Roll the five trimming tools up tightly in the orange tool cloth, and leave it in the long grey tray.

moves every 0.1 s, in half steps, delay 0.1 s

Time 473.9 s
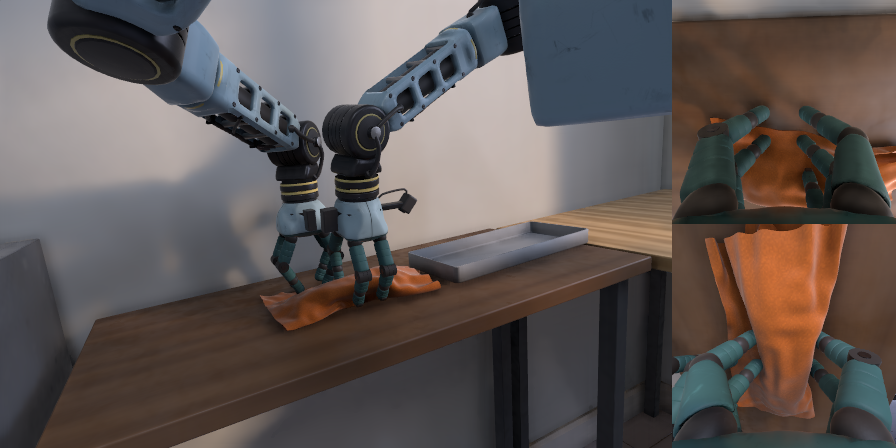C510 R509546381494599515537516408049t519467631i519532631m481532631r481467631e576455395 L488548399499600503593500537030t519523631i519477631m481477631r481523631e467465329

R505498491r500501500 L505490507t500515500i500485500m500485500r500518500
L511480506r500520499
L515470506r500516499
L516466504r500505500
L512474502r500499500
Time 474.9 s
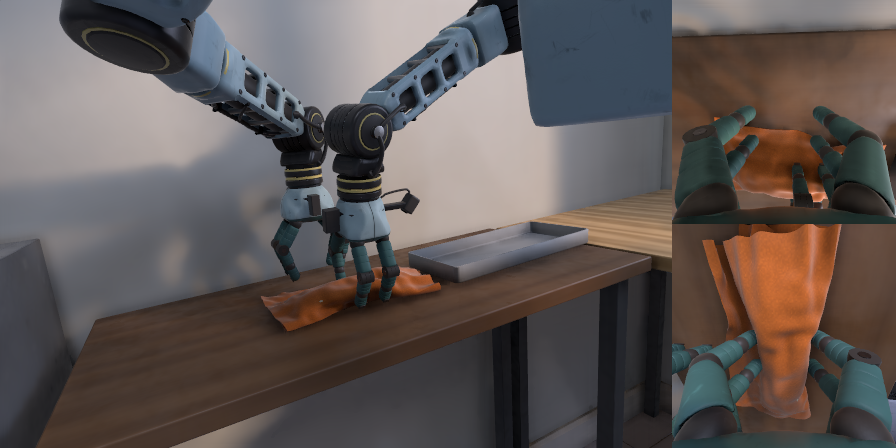C510 R509546380494599515537516408049t519467631i519532631m481532631r481468631e576455395 L490543401499600503593500537059t519538631i519463631m481462631r481538631e469463330

L521498503t500495500i500505500m500505500r500495500
L540496506
L558494511t500495500i500505500m500505500r500495500
L562494511t500496500i500505500m500505500r500495500
L559498505
L552504497t500494499i500509499m500509499r500491499
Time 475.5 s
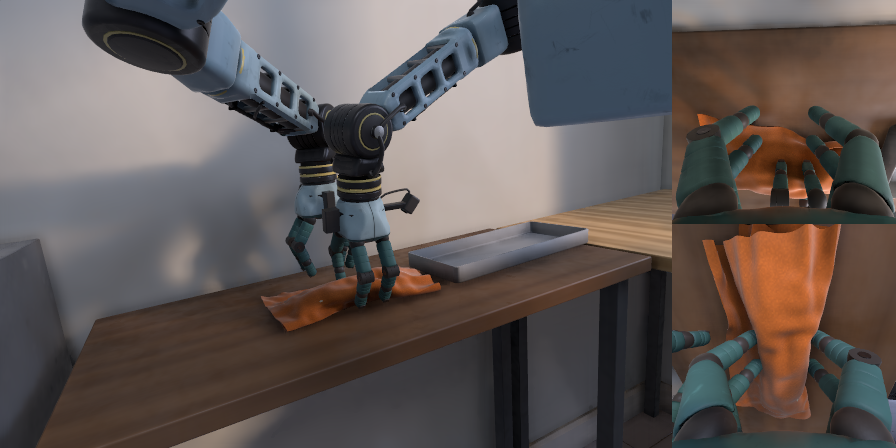C510 R509546380494599515537516408049t519467631i519532631m481532631r481468631e576455395 L497542403498600503593500537049t519532631i519467631m481467631r481533631e472463333

L538510484t500498500i500503500m500503500r500497500
L526514478t499500500i500499500m500499500r500499500
L515518481t500502500i500497500m500497500r500502500
L508522486
L504524493
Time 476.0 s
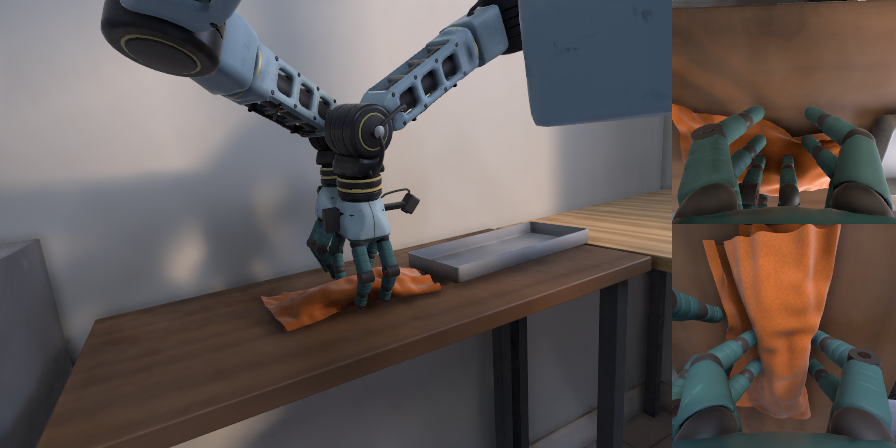C510 R509546380494599515537516408049t519467631i519532631m481532631r481468631e576455395 L505544401498600503593500537042t518530631i519471631m481471631r481529631e474464334

L502522496
L501516498
hold
hold
hold
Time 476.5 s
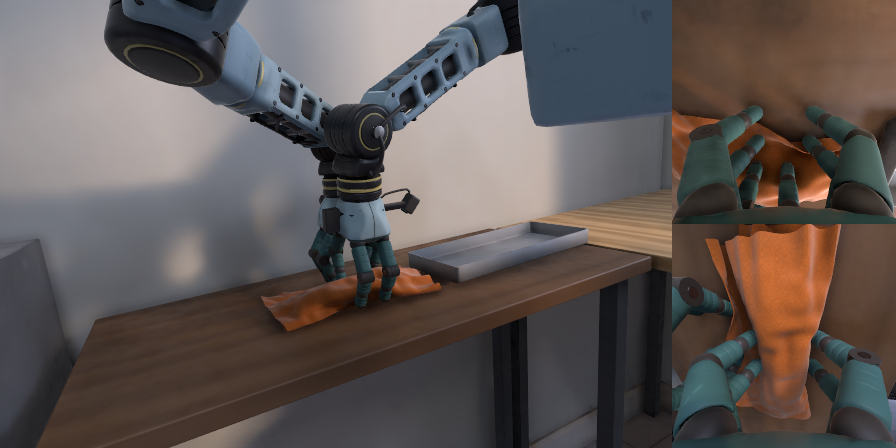C510 R509546380494599515537516408049t519467631i519532631m481532631r481468631e576455395 L505548400499600503593500537044t519530631i519470631m481470631r481530631e474466334

hold
L500498500500494500500
L500498504500490500500
L498498508501484498500
Rr500499500 L497500510503484499500
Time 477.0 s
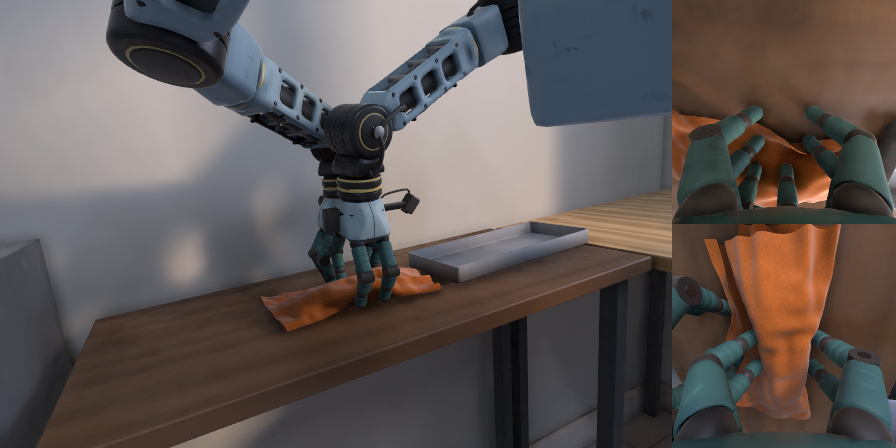C510 R509546380494599515537516408049t519467631i519532631m481532631r481468631e576455395 L505548401499600503592500540044t519530631i519470631m481470631r481530631e474466334

L497500510503482499500
L497498510502482501500
L497498510500482500500
Rr500501500 L497496510500484500500
L498488508
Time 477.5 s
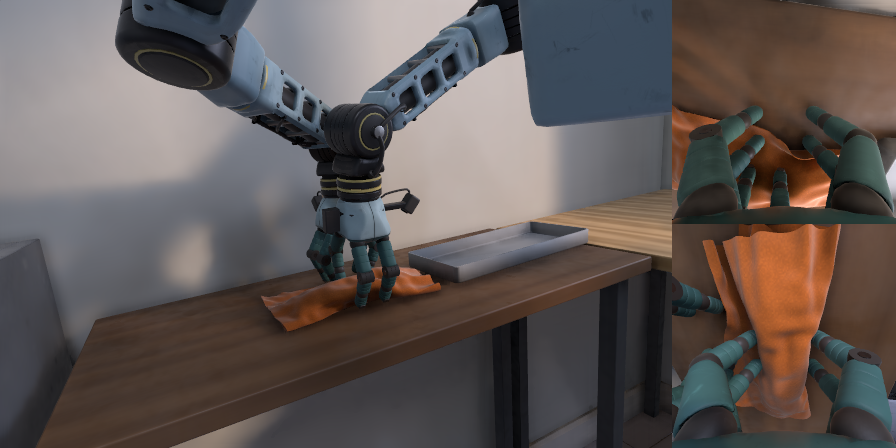C510 R509546380494599515537516408049t519467631i519532631m481532631r481467631e576455395 L504548403499600503587500550044t519530631i519470631m481470631r481530631e476467335

L498478504500498500500
L497470501500506500500
L496468500500508500500
L496474500
L498484499500504500500
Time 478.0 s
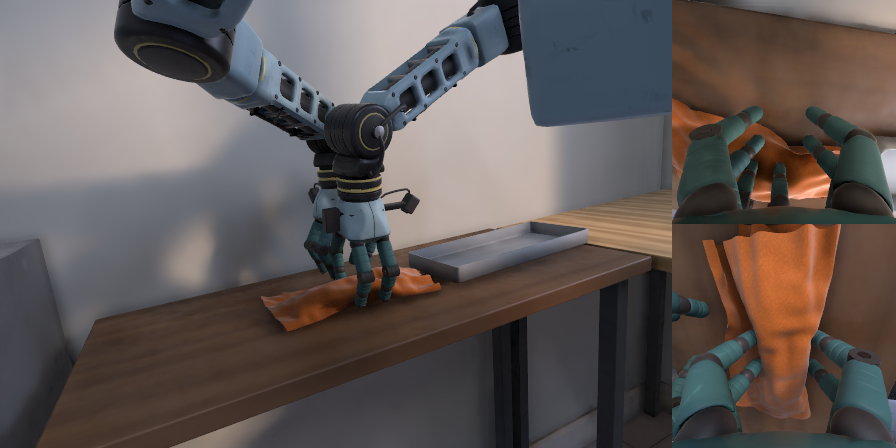C510 R509546380494599515537516408049t519467631i519532631m481532631r481468631e576455395 L503544404499600503586499551044t519530631i519470631m481470631r481530631e476465335

hold
hold
hold
L498500495502504501500t500494500i500506500m500505500r500495500
L495500488504510502500t500490500i500510500m500510500
L493502485504514502500t500495500i500505500e488488493
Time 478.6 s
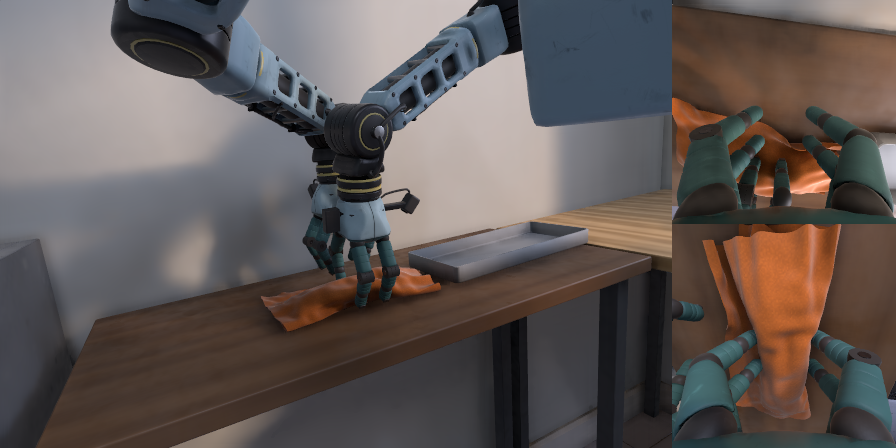C510 R509546380494599515537516408049t519467631i519532631m481532631r481468631e576455395 L503543404499600503587499550042t519529631i519471631m481470631r481529631e475464335

L491500484504516502500t500495500i500505500m500504500r500495500e486490492
L493500485504518502500i500503500m500503500r500495500
Rt500498500i500502500m500502500r500498500 L493502485503516504500t500497500
R501498498498500499500 L495510484503512504500i500504499m500504499r500497499
R501498498496500498500m500502500 L498520483t500494499i500509498m500510498r500492498
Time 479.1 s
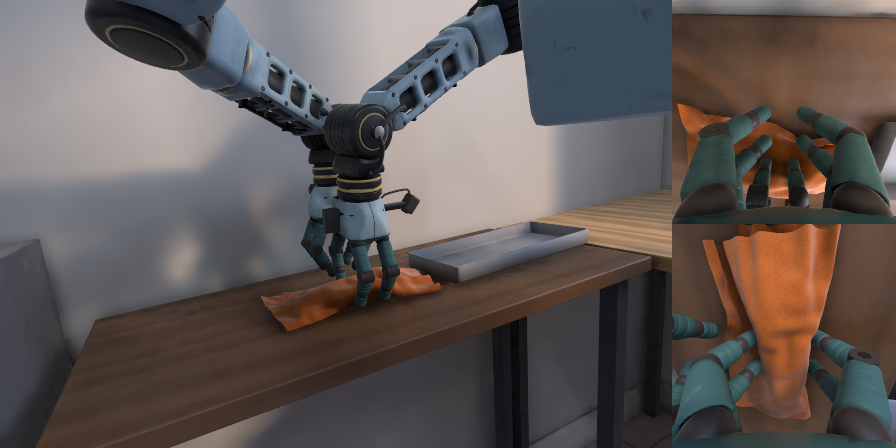C510 R509546380494599515537516408049t519467631i519532631m481532631r481468631e576455395 L501543402498600506591500541026t519521631i519479631m481478631r481522631e472462333

R501496498494500499500 L499528486t500498500i500502500m500502500r500498500
R501496498494500499500 L500528491t500501500i500498501m500498501r500500501
L500520496
hold
hold
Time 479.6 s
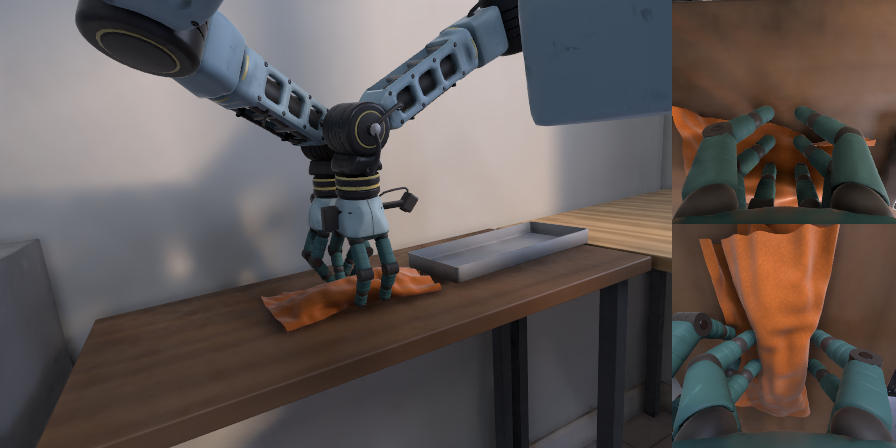C510 R509546380495599511537512408053t519466631i519534631m481534631r481466631e576455395 L501548399497600506593501538022t519519631i519481631m481481631r481519631e471464332

Lr500501500
hold
Lr500502500
hold
Lr500502501
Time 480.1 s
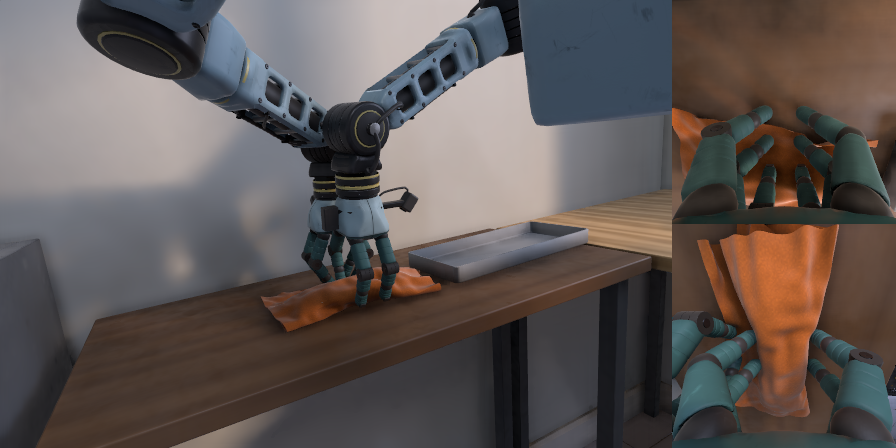C510 R509546380495599511537512408053t519466631i519534631m481534631r481466631e576455395 L501548399497600506593500538024t519520631i519480631m481480631r481519630e471464332

L501500503
L498500508
L497500514
L494500515500500500500
L494502515
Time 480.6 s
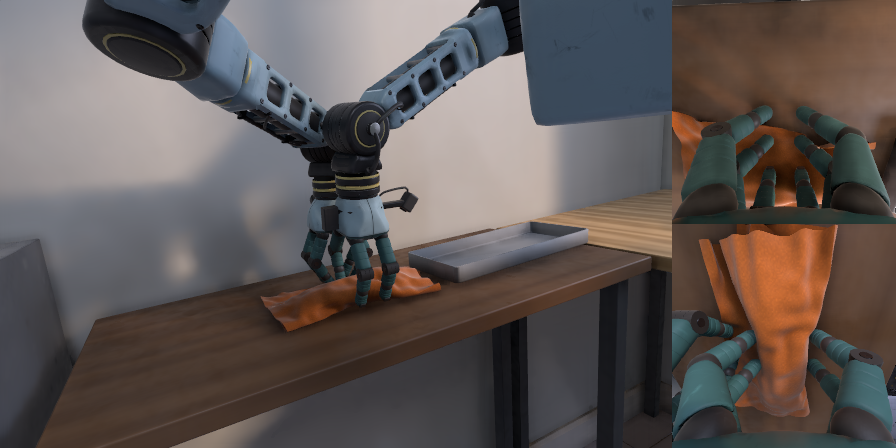C510 R509546380495599511537512408053t519465631i519534631m481534631r481466631e576455395 L500548401497600506593500538024t519520631i519480631m481480631r481520631e472464332

L494502515
L494500515
Rt500501500 L494500515
hold
hold
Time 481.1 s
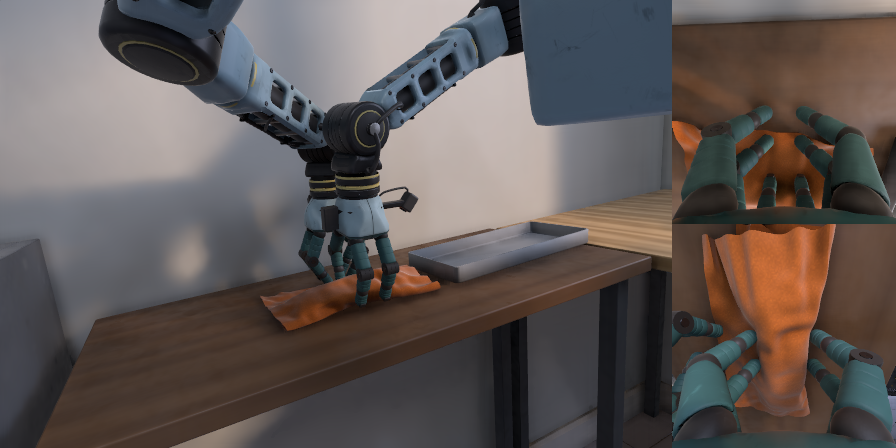C510 R509546380495599511537512408053t519465631i519534631m481534631r481465631e576456395 L499548404497600506593500537024t519520631i519480631m481480631r481520631e474465334

hold
hold
Rr500502499 L501494498m500499500
L500484496t500506500i500494500m500492500r500508501
L491462491498494499500t500518500i500482500m500479500r500523500
